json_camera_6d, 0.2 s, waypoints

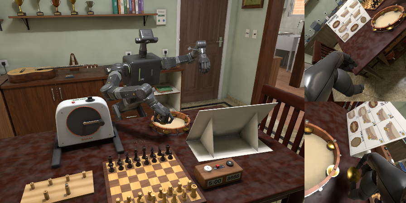R 63 128 1216, 1 92 39, 95 11 -29, 23, tips 17 21 107, 17 73 108, 7 45 63, -10 43 56, -22 42 51. L 401 -245 1711, 2 92 38, -11 -38 92, 52, tips 15 -14 124, 21 -80 126, 4 -80 125, -13 -81 122, -28 -83 109. Base. Camera 1450, -2 -92 -38
{"right": {"position": [0.063, 0.128, 1.216], "rotation": [0.309, -0.373, 0.875, 0.951, 0.109, -0.290], "gripper": 0.023, "thumb": [0.017, 0.021, 0.107], "index": [0.017, 0.073, 0.108], "middle": [0.007, 0.045, 0.063], "ring": [-0.010, 0.043, 0.056], "little": [-0.022, 0.042, 0.051]}, "left": {"position": [0.401, -0.245, 1.711], "rotation": [-0.993, 0.060, -0.098, -0.113, -0.376, 0.920], "gripper": 0.052, "thumb": [0.015, -0.014, 0.124], "index": [0.021, -0.080, 0.126], "middle": [0.004, -0.080, 0.125], "ring": [-0.013, -0.081, 0.122], "little": [-0.028, -0.083, 0.109]}, "base": [0.000, 0.000, 0.000]}

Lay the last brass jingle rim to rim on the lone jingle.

{"right": {"position": [0.076, 0.154, 1.229], "rotation": [0.273, -0.376, 0.885, 0.962, 0.087, -0.259], "gripper": 0.008, "thumb": [0.017, 0.030, 0.105], "index": [0.018, 0.064, 0.105], "middle": [0.007, 0.045, 0.063], "ring": [-0.010, 0.043, 0.056], "little": [-0.021, 0.042, 0.051]}, "left": {"position": [0.401, -0.244, 1.711], "rotation": [-0.993, 0.061, -0.098, -0.114, -0.376, 0.920], "gripper": 0.052, "thumb": [0.015, -0.013, 0.124], "index": [0.021, -0.080, 0.126], "middle": [0.004, -0.080, 0.125], "ring": [-0.013, -0.081, 0.122], "little": [-0.028, -0.083, 0.109]}, "base": [0.000, 0.000, 0.000]}
